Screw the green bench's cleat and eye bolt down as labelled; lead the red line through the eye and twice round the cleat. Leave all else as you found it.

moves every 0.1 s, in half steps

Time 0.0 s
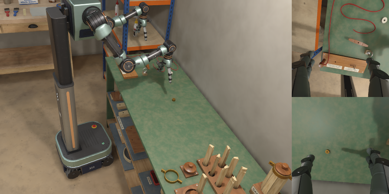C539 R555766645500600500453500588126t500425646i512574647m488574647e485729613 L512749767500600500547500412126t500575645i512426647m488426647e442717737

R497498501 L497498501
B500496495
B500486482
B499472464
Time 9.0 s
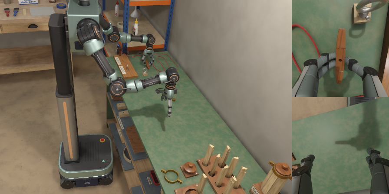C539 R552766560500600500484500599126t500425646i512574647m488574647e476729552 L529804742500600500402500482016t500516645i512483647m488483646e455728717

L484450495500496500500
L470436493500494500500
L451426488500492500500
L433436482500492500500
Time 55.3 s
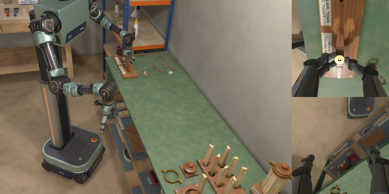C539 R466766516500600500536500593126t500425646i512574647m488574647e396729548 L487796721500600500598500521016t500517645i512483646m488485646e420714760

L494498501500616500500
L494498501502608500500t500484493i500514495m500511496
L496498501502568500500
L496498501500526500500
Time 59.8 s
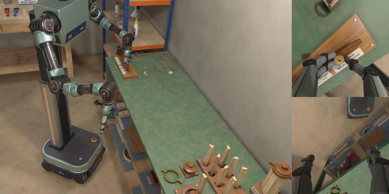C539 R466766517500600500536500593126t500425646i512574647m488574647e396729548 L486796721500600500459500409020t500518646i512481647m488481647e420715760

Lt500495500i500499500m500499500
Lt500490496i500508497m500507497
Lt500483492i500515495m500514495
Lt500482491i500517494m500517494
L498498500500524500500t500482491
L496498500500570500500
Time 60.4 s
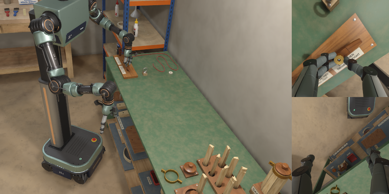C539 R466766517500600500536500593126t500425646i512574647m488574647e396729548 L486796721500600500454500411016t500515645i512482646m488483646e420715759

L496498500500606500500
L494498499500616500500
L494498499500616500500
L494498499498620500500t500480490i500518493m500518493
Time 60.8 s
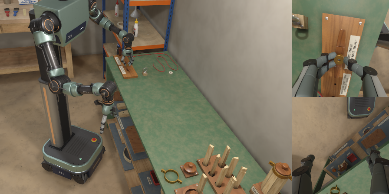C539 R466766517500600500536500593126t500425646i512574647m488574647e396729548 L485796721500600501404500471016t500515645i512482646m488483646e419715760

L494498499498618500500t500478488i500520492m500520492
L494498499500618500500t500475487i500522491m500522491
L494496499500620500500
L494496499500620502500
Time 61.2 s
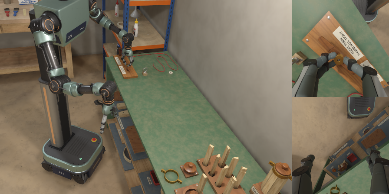C539 R466766517500600500536500593126t500425646i512574647m488574647e396729548 L485796722501600500415501552015t500515645i512482646m488483646e419713761

L494498499500618502500
L494498499500618500500
L494496499500620500500
L494496499500620500500
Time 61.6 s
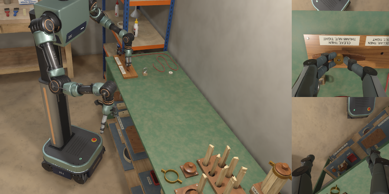C539 R466766517500600500536500593126t500425646i512574647m488574647e396729548 L486796722501600500482500598015t500515645i512483646m488483646e420713761

L494498499502620502500
L494498499502620500500
L496496500500620500500i500519493
L496496500500620502500
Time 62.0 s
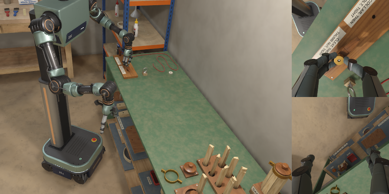C539 R466766517500600500536500593126t500425646i512574647m488574647e396729548 L486796722501600500563500578014t500515645i512484646m488483646e420713761

L496498500502618500500
L494498499502620500500
L494498499500622500500
L494498503502622500500i500521491m500518492
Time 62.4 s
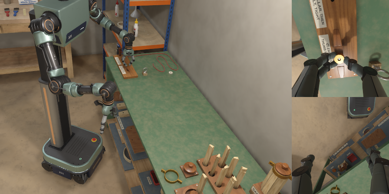C539 R466766516500600500536500593126t500425646i512574647m488574647e396729548 L487796721500600499600500505014t500515645i512481647m488487646e420714760

L493498507502594500500i500524489m500515493
L497498512502550500500i500526488m500509495
Lt500475486i500528488m500504498
Li500528487m500498501
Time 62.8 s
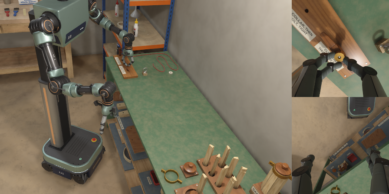C539 R466767516500600500536500593126t500425646i512574647m488574647e396729548 L486796720500600499593500463009t500514645i512480647m488497641e420715759

Lt500475486m500497502
Lt500487494i500515495m500499501
Lt500501500i500501500m500501500
Lt500502500i500499500m500499500
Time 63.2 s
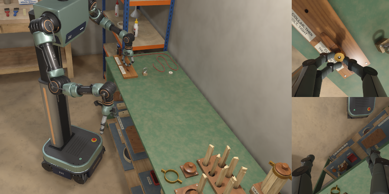C539 R466767516500600500536500593126t500425646i512574647m488574647e396729548 L486795720500600499593500463011t500516645i512479648m488497641e420715759

Lt500503500i500498500m500497500
L500500516t500503500i500496500m500495501
Lt500507500i500493500m500485504
Lt500515500i500489499m500474506
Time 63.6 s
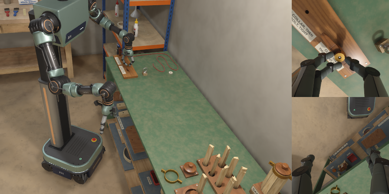C539 R466767516500600500536500593126t500425646i512574647m488574647e396729548 L486795720500600499593499462020t500522645i512474648m488496640e420715760

Lt500513500i500493499m500468507
Lt500508500m500462507
Lm500459505
Lm500487501
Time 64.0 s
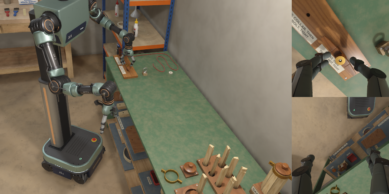C539 R466766517500600500536500593126t500425646i512574647m488574647e396729548 L486796722500600500593500463052t500532645i512468647m488458647e420714760

Lm500504500
Li500501500m500512500
Lm500510500
hold
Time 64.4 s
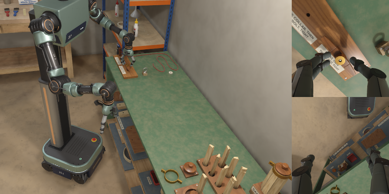C539 R466766516500600500536500593126t500425646i512574647m488574647e396729548 L486796722500600500593500463047t500532645i512469647m488467647e420714760

hold
L498494502
L498484502
L498476500500494500500
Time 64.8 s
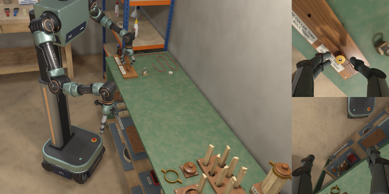C539 R466766517500600500536500593126t500425646i512574647m488574647e396729548 L486794722500600500593500463046t500532645i512469647m488469647e421713761

L498470500500484500500
L498474500500460500500
L498484500500430500500
L496492500500408500500
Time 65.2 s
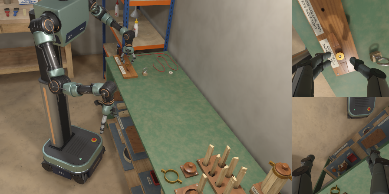C539 R466766516500600500536500593126t500425646i512574647m488574647e396729548 L486790722500600500600500499046t500532645i512469647m488469647e423708764

L496496500500404500500
L498496500500402500500
L498494500500402500500
L498494502500408500500
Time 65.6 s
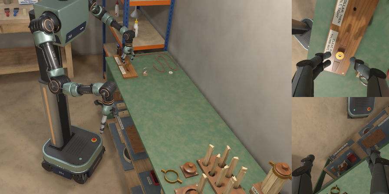C539 R466766516500600500536500593126t500425646i512574647m488574647e396729548 L486789722500600500577500564046t500532645i512469647m488469647e423707765

L498496502500422500500
L498496500500438500500
L498496500500454500500
L498496500500472500500
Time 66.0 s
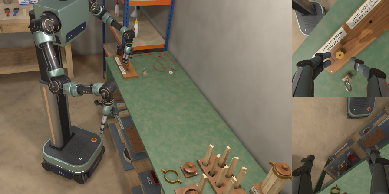C539 R466766517500600500536500593126t500425646i512574647m488574647e396729548 L486789722500600500545500589046t500532645i512469647m488469647e424707765

L498498500500486500500
hold
hold
hold
B499501497
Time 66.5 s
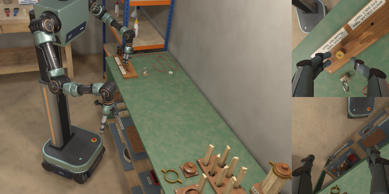C539 R466766516500600500536500593126t500425646i512574647m488574647e396729548 L487789722500600500542500591046t500532645i512469647m488469647e424707765

B498505488
B497511474
B495517461
B493522449
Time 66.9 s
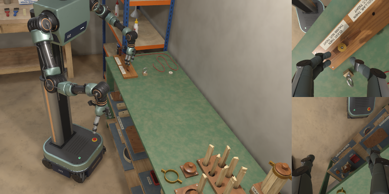C539 R455767514500600500543500590126t500425646i512574647m488574647e390729551 L493789717500600500550500587046t500532645i512469647m488469647e431707765

B492526438
B492529431
B491531425
B491532423
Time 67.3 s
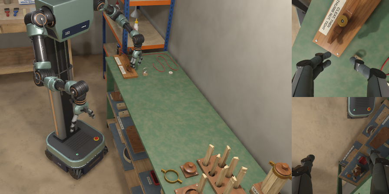C539 R427766514500600500561500579126t500425646i512574647m488574647e371729562 L506789705500600500566500575046t500532645i512469647m488469647e455707764

B491532423
L498498500 B492532424
B492530428
B493527436
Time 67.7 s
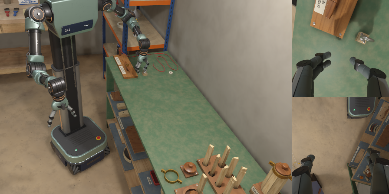C539 R400766519500600500576500565126t500425646i512574647m488574647e355729578 L516789689500600500581500559046t500532645i512469647m488469647e480707758

B493522446
B494517458
B496512471
B498506484
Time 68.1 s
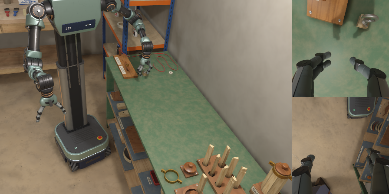C539 R385766524500600500583500556126t500425646i512574647m488574647e346729590 L521789680500600500587500550046t500532645i512469647m488469647e494707751

hold
hold
hold
hold
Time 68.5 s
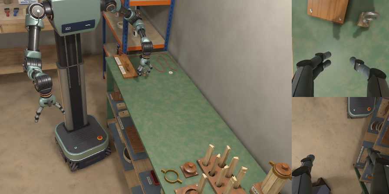C539 R385766524500600500583500555126t500425646i512574647m488574647e346729590 L520789679500600500587500549046t500532645i512469647m488469647e494707751

hold
L502498504
L514498509500494500500
L529496516500486500500
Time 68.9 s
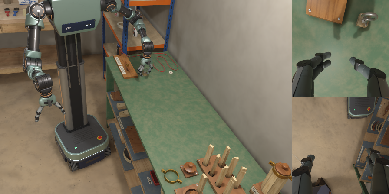C539 R385766524500600500583500555126t500425646i512574647m488574647e346729590 L522789680500600500585500552046t500532645i512469647m488469647e495706751

L547496527500478500500
L562496535500470500500
L584494546500462500500
L598494556499456498500
